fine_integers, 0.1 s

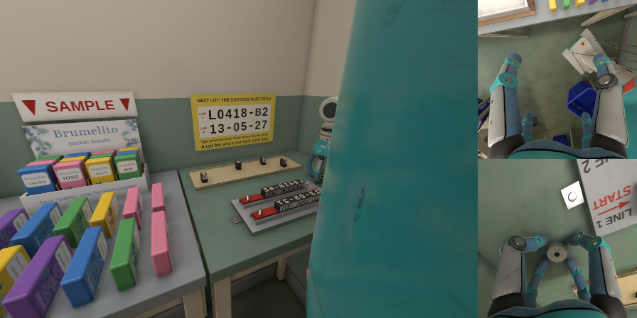R 152 -666 12, 1 0 -100, 96 -27 1, 45, tips 0 -29 123, 29 0 123, 0 29 123, -29 0 123. L 378 179 345, 0 0 -100, 0 -100 0, 126, tips 0 73 123, 73 0 123, 0 -73 123, -73 0 123. Base. Head -60 22. Camera 123 -80 284, 47 -80 -37, -86 -50 0
15199,-66564,1236,25010,18961,67,4510,0,-2917,12286,2901,0,12307,0,2933,12304,-2904,0,12298,37759,17902,34539,31416,2,-23,12610,0,7273,12312,7281,0,12308,0,-7280,12308,-7280,0,12308,0,0,0,-10414,3812

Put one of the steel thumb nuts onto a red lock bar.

15183,-66570,1218,25015,18957,68,3245,0,-2117,12286,2101,0,12307,0,2133,12304,-2104,0,12298,37753,17895,34542,31415,2,-43,12610,0,7274,12311,7282,0,12307,0,-7282,12307,-7282,0,12307,-9,-15,-1,-10405,3818
